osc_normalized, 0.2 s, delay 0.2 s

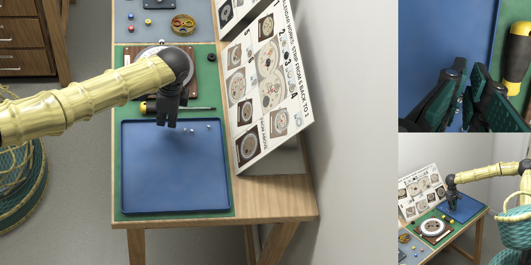R 680 -460 68, -2 2 -100, 36 93 1, 8. Camera 476 -1299 1396, 18 50 -85, 97 -23 7

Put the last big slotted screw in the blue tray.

[-0.004, -0.004, 0.002, 0.005, 0.003, -0.005, 1.00]
